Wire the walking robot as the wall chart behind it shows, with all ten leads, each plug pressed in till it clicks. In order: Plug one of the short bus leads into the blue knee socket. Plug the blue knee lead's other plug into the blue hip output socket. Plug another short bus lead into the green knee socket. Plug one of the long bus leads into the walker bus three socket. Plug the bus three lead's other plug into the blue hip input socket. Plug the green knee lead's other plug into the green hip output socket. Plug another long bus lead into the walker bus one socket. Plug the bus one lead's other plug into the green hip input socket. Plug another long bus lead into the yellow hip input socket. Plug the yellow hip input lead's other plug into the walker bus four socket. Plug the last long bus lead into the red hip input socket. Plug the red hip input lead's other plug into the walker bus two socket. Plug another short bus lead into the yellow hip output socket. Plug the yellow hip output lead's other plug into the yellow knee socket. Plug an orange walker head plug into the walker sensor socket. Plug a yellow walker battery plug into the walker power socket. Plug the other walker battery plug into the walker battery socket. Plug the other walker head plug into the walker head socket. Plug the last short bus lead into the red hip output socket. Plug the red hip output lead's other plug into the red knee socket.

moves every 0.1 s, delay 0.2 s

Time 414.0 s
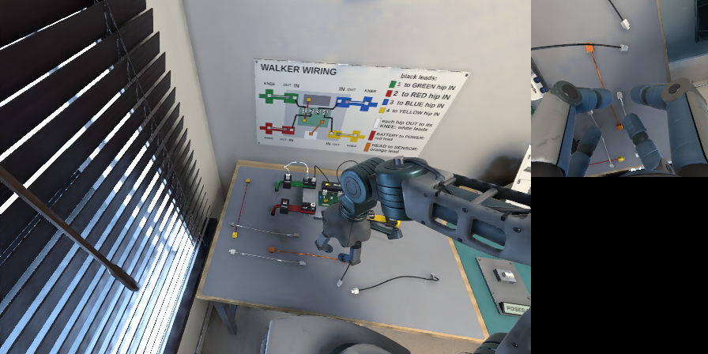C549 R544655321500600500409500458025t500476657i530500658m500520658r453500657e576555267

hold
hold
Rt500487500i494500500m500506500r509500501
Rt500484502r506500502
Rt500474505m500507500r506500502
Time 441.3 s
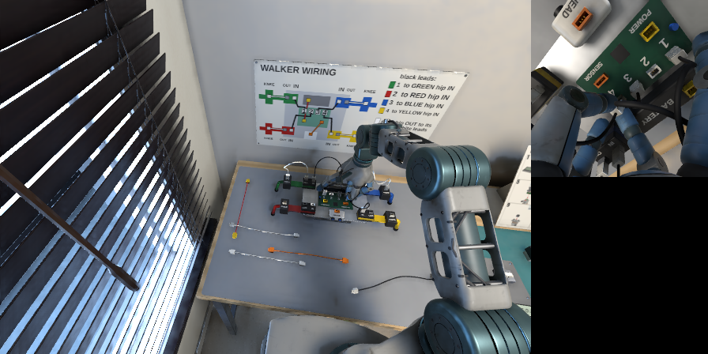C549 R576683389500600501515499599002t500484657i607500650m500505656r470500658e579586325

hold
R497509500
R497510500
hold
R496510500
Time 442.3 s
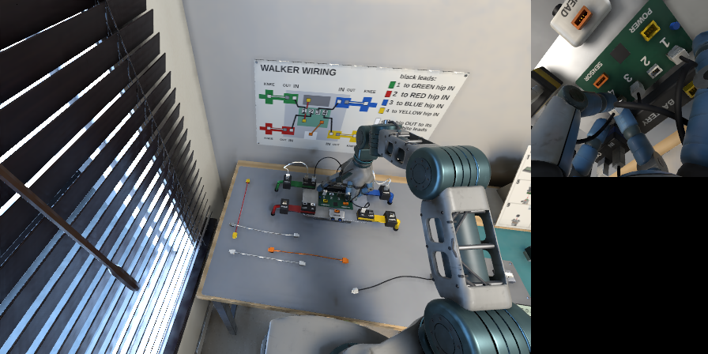C549 R576683390500600501516499599002t500483657i607500650m500504655r470500658e579586325

R496512499
R496512499
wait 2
R496514499
R496515499
R496515499
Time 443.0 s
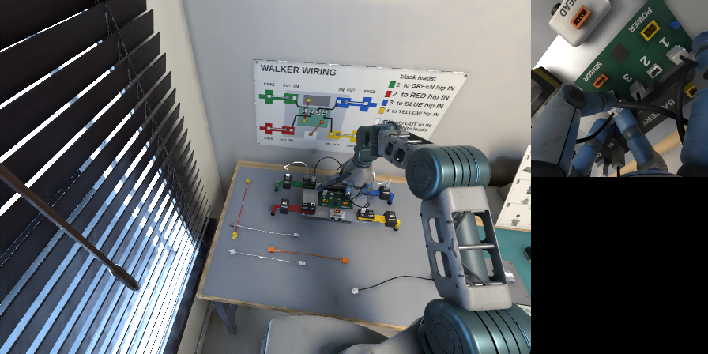C549 R576684390500600501516499599002t500482657i607500650m500503654r470500658e579586325

R496515499
hold
R496515498
hold
hold
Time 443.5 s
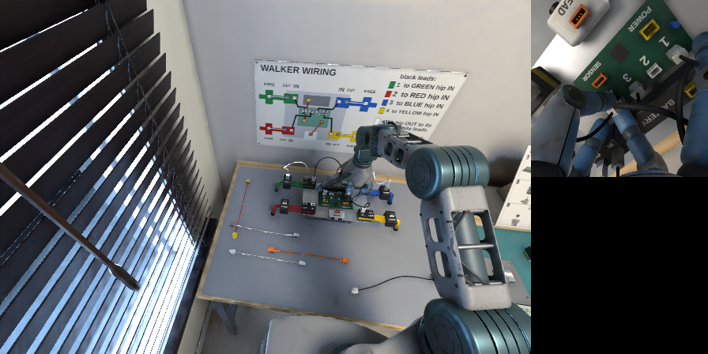C549 R576684390500600502516498599001t500482658i607500650m500502653r470500658e580586325

R496502498
R496491498
R497490499
R500493499
R502499500
R501503500
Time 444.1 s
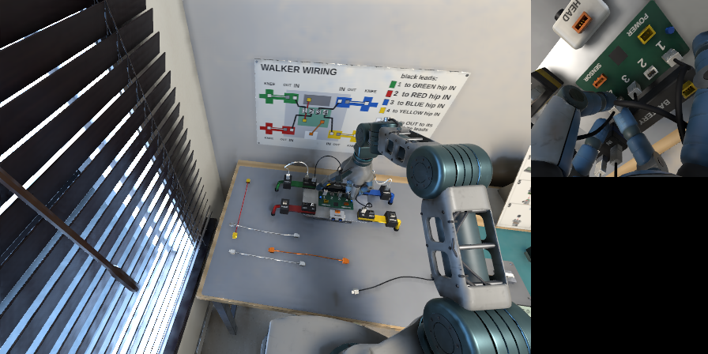C549 R575681389500600500515500599002t500482658i607500650m500503654r470500658e579584324

R500504500
R500505500
R500506500
R500505500
R499504500
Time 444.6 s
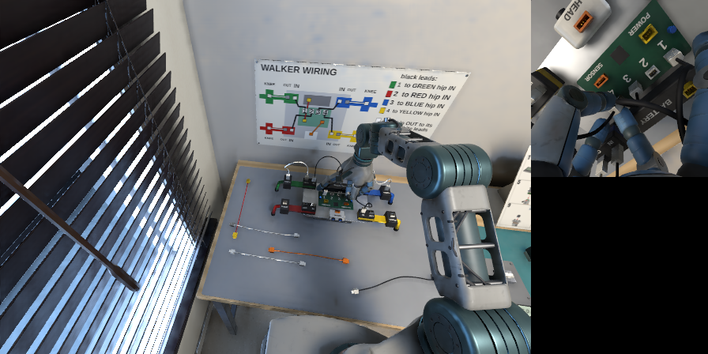C549 R576682389500600500515500599002t500482658i607500650m500503654r470500658e579585324

R499505500
hold
hold
R499499500
R499492499
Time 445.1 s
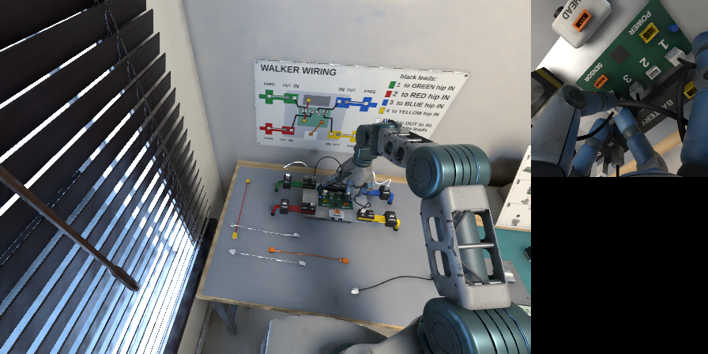C549 R576683389500600500515500599002t500482658i607500650m500503654r470500658e579585325

R499485500
R499481500
R500488500
R500496500
hold
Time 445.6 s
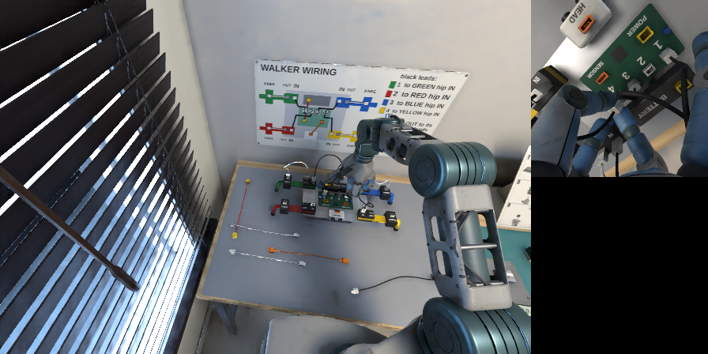C549 R575676389500600500515500599002t500482658i607500650m500503654r470500658e579582323

hold
R499491499
R498482496e501495490
R493484488e499490485
R488492478e497488481
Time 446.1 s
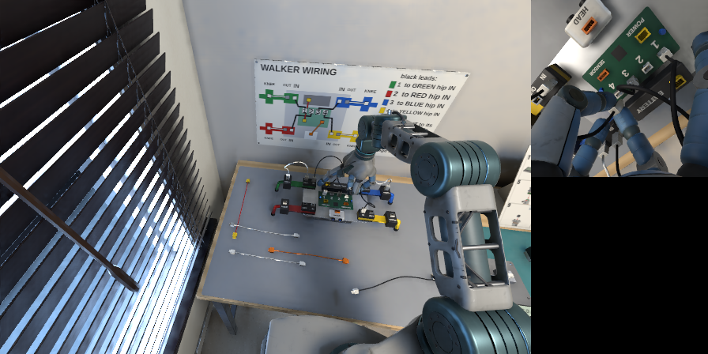C549 R575673388500600500515500599002t500482658i607500650m500503654r470500658e579581320

R484498474
R484499472
R484500471
R483501472
R484501474
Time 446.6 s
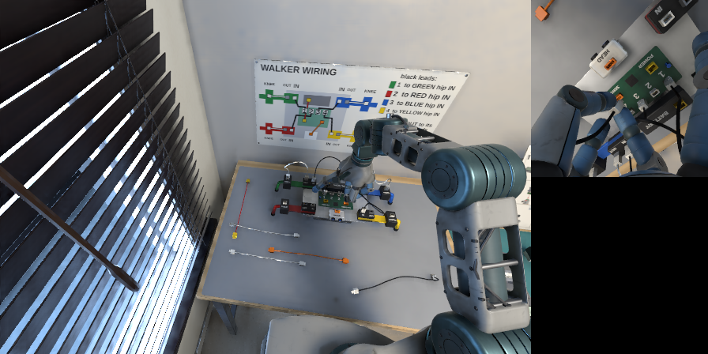C549 R566671373500600501515499599002t500482658i607500650m500503654r470500658e577574310

R487501478
R493501487
R498500495
hold
hold
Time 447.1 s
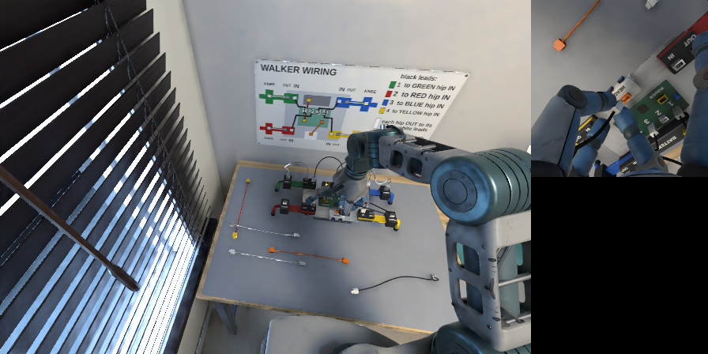C549 R562671366500600500515500599002t500482658i607500650m500503654r470500658e575570304

hold
Rt500510500i488500506m500503502r508500500
Rt500509501m500505504
Ri485500507m500506504
Ri485500506m500500501
Rt500506499i485500506m500494497
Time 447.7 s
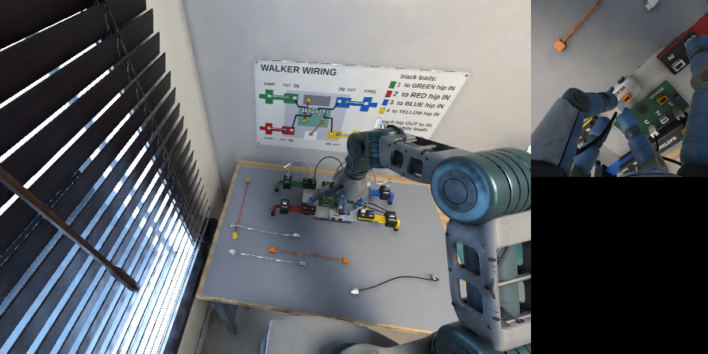C549 R562671366500600500515500599006t500486660i596500656m500511659r477500658e575570304

Rt500506499i485500505m500489495
Rt500507499i484500504m500487494
Ri484500503m500486493
Rt500508498i484500503m500486493
hold
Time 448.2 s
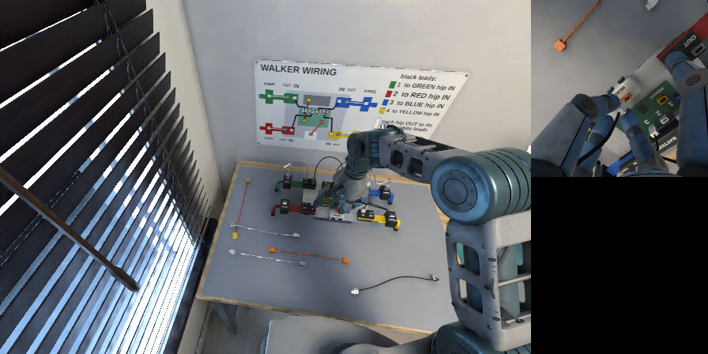C549 R562671366500600500515500599004t500487662i573500663m500510659r478500658e575570304

hold
hold
hold
hold
hold
hold
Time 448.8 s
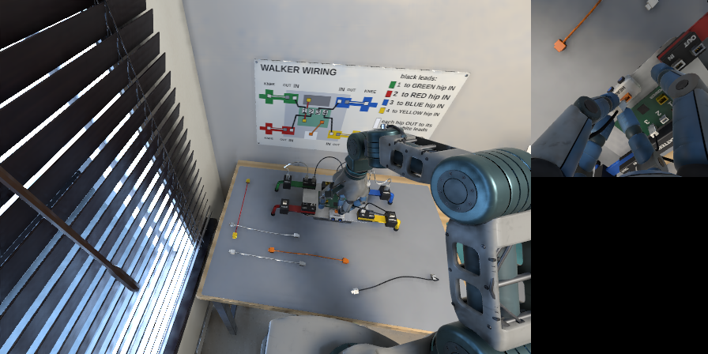C549 R562671366500600500515500599004t500486663i563500665m500509659r478500658e575570304

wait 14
Rt500509497i499500499m500496497
Ri484500500
Rt500509498
Ri484500500m500491495
Ri484500498m500487493
Rt500508498i486500498m500486493
Ri489500498m500486493
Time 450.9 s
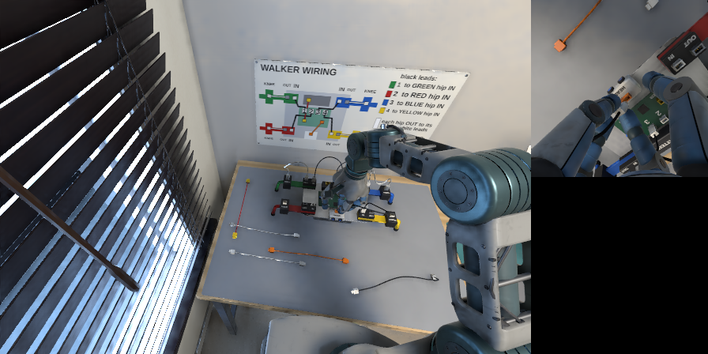C549 R562671366500600500515500599004t500489664i546500665m500512659r478500658e575570304

hold
hold
hold
hold
hold
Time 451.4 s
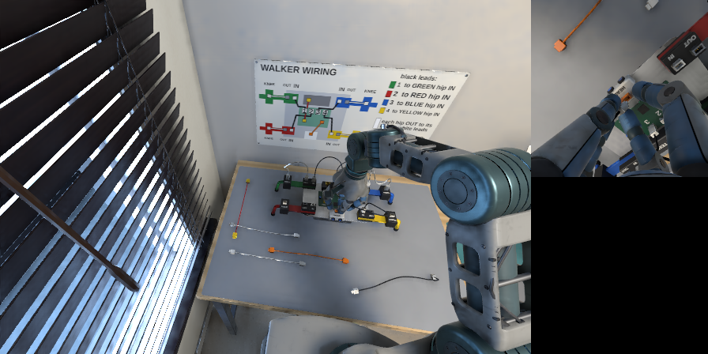C549 R562671366500600500515500599004t500489664i533500663m500512659r478500658e575570304

hold
Rt500509497i495500498m500488494
Rt500511496m500486493
Rt500512495i496500498
Rt500513495i496500498m500486493
Rt500514495i496500498
Rt500514494i497500498
hold
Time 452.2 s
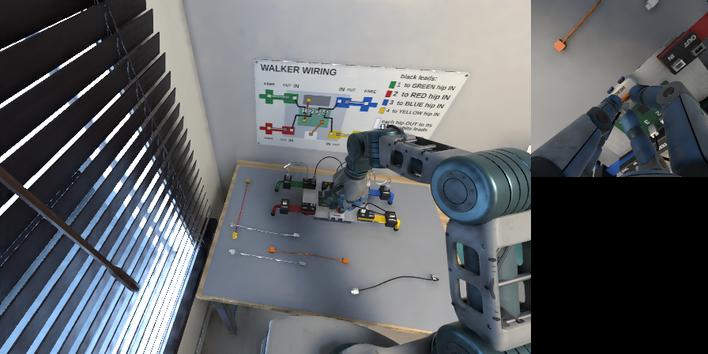C549 R562671366500600500515500599003t500491664i528500660m500513660r478500658e575570304

hold
hold
Rt500492502i499500499m500500498
Rm500502499
Rt500492502m500503499
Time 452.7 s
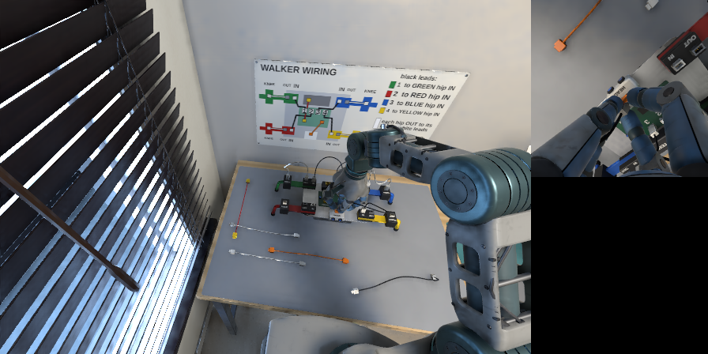C549 R562671366500600500515500599006t500489664i525500658m500514660r478500658e575570304

Rt500492501m500499498
Rt500492501m500496498
Rt500492501
Rt500497499
Rt500500498
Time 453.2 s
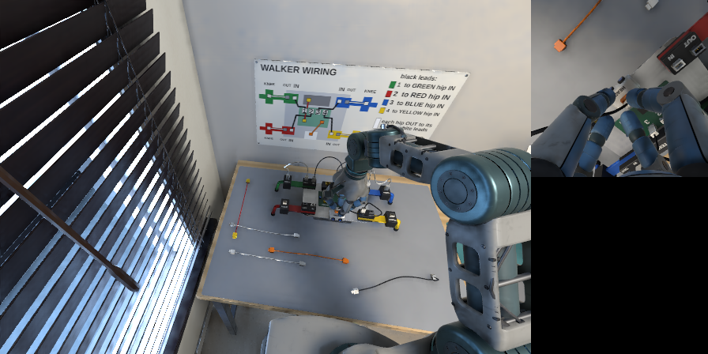C549 R562671366500600500515500599017t500477666i524500658m500512657r478500658e575570304

Rt500503497
Rt500506496
Rt500508495
Rt500508495
hold
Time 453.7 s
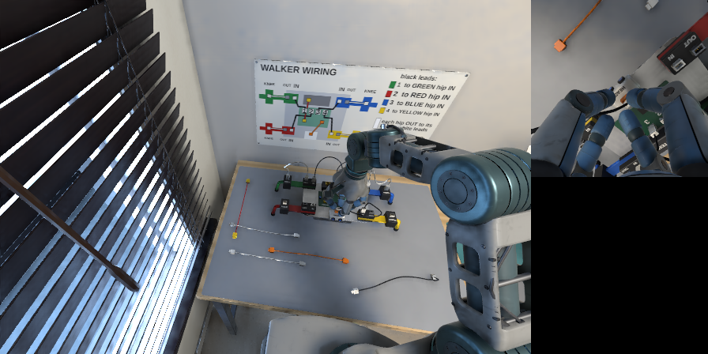C549 R562671366500600500515500599010t500483661i524500658m500512657r478500658e575570304

hold
hold
hold
hold
Rt500499499i494500500r506500500
hold
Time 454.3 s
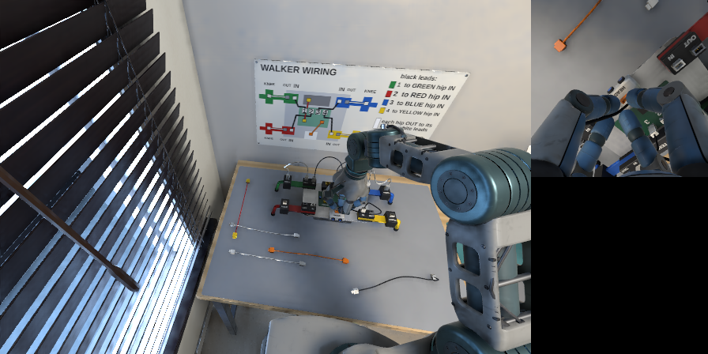C549 R562671366500600500515500599005t500488658i524500658m500512657r478500658e575570304

Ri494500500r506500500
Rt500499500i494500500r505500500
Ri495500500
hold
hold
